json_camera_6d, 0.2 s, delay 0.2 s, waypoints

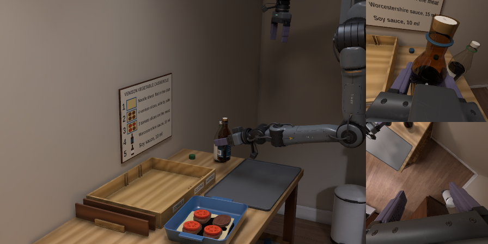R 452 -395 2244, -7 96 28, -32 -28 90, 94. L 170 82 2065, -72 16 68, 65 -22 73, 60. Base. Camera 790, 0 -96 -27
{"right": {"position": [0.452, -0.395, 2.244], "rotation": [-0.946, 0.025, -0.324, -0.317, -0.284, 0.905], "gripper": 0.094}, "left": {"position": [0.170, 0.082, 2.065], "rotation": [-0.263, -0.963, -0.053, 0.646, -0.216, 0.732], "gripper": 0.060}, "base": [0.000, 0.000, 0.000]}

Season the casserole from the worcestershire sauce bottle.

{"right": {"position": [0.452, -0.395, 2.244], "rotation": [-0.946, 0.024, -0.324, -0.317, -0.283, 0.905], "gripper": 0.094}, "left": {"position": [0.120, 0.101, 2.122], "rotation": [-0.294, -0.951, -0.095, 0.632, -0.267, 0.727], "gripper": 0.050}, "base": [0.000, 0.000, 0.000]}
